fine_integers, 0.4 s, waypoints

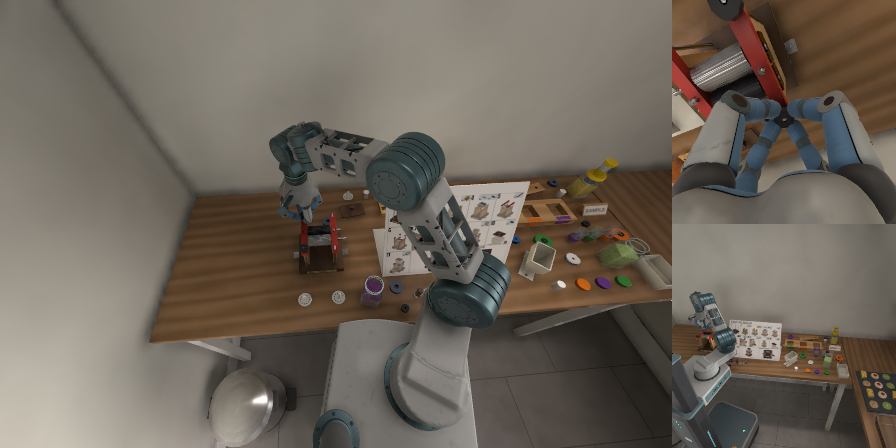R 450 359 157, 1 0 -100, 80 60 0, 18, tips 0 -18 155, 19 0 156, 0 18 156, -18 0 156. Base. Head 10 55. Camera 12 176 767, 56 10 -82, 17 -98 0
45010,35881,15687,13996,28038,4,1767,0,-1847,15542,1900,0,15573,0,1820,15560,-1776,0,15559,0,0,0,1753,9608

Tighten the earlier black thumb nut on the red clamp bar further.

44900,35981,15803,24399,19701,46,319,0,564,14025,-1695,0,12944,0,-1698,12928,1629,0,13110,4,0,6,1756,9608
